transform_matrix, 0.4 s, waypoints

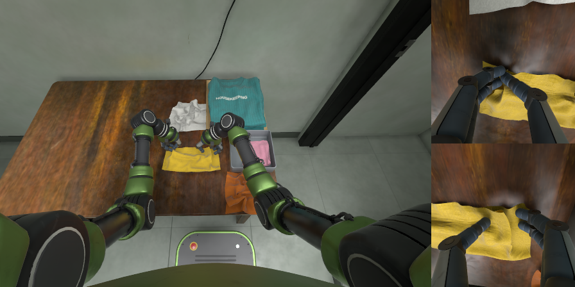R 541 33 21, -1 12 -99, 6 -99 -12, 42, tips 0 -29 146, 12 28 146, -12 32 147. L 558 207 22, 3 1 -100, 2 -100 -1, 0, tips 0 4 147, 12 -5 147, -12 -8 148. Base. Head 0 60. Camera 100 1 859, 50 0 -87, 0 -100 0
right matrix: 0.998 0.064 -0.011 0.541 0.065 -0.990 0.123 0.033 -0.003 -0.123 -0.992 0.021; gripper: 0.042; thumb: 0.000 -0.029 0.146; index: 0.012 0.028 0.146; middle: -0.012 0.032 0.147
left matrix: 0.999 0.021 0.026 0.558 0.021 -1.000 0.008 0.207 0.026 -0.008 -1.000 0.022; gripper: 0.000; thumb: 0.000 0.004 0.147; index: 0.012 -0.005 0.147; middle: -0.012 -0.008 0.148
base: 0.000 0.000 0.000
head: -0.001 1.049

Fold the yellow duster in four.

right matrix: 0.998 0.064 -0.006 0.541 0.064 -0.991 0.119 0.031 0.002 -0.119 -0.993 0.020; gripper: 0.041; thumb: 0.000 -0.030 0.145; middle: -0.012 0.029 0.147
left matrix: 0.999 0.021 0.026 0.559 0.021 -1.000 0.009 0.209 0.026 -0.009 -1.000 0.019; thumb: 0.000 0.009 0.145; index: 0.012 -0.011 0.146; middle: -0.012 -0.011 0.146
base: 0.000 -0.001 0.000
head: 0.002 1.049
